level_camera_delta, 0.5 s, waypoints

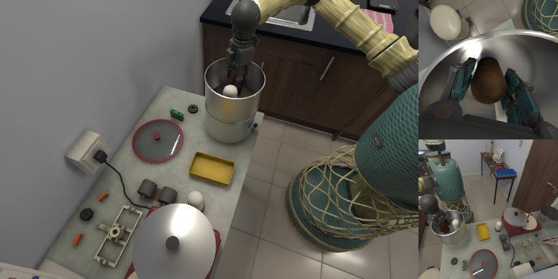R 109 564 638, 0 100 0, 42 -1 -91, 55. Camera 805, 0 85 53, 100 0 0

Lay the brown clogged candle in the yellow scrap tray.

R500500500501593500503
